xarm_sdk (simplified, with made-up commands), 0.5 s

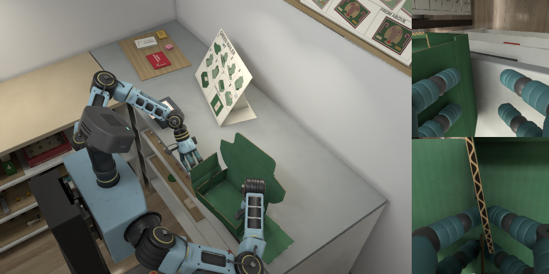R 486 -168 27, 1 1 -100, -12 99 0, 0, tips 18 -2 130, 19 13 130, -19 8 130, -19 -7 131. L 423 133 86, -1 -57 -82, 1 82 -57, 34, tips 18 25 131, 19 -26 131, -19 -26 131, -19 25 131. Base. Camera -97 -772 1394, 37 57 -73, 83 -56 -2
right.set_servo_cartesian([485.7, -167.7, 27.1, 179.8, 0.6, -173.1])
right.set_gripper_position(0)
right.move_thumb(18.2, -2.4, 130.1)
right.move_index(18.6, 12.9, 130.0)
right.move_middle(-18.6, 7.6, 130.5)
right.move_ring(-18.6, -7.2, 130.5)
left.set_servo_cartesian([423.0, 133.0, 86.0, -145.2, -0.2, 179.3])
left.set_gripper_position(262)
left.move_thumb(18.3, 25.0, 130.9)
left.move_index(18.6, -25.6, 131.3)
left.move_middle(-18.6, -25.7, 131.0)
left.move_ring(-18.6, 25.4, 130.9)
base.move(0.0, 0.0, 0.0)

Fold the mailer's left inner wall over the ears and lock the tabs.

right.set_servo_cartesian([485.1, -165.6, 13.0, 179.8, 0.3, -173.0])
right.move_thumb(18.5, 1.4, 128.3)
right.move_index(18.6, 6.6, 127.9)
right.move_middle(-18.6, 0.3, 127.2)
right.move_ring(-18.6, 0.3, 127.5)
left.set_servo_cartesian([423.2, 132.8, 86.1, -145.2, -0.2, 179.3])
left.set_gripper_position(263)
left.move_thumb(18.3, 25.1, 130.9)
left.move_index(18.6, -25.5, 131.4)
left.move_middle(-18.6, -26.0, 131.0)
left.move_ring(-18.6, 25.6, 130.9)
base.move(-0.1, -0.1, 0.0)
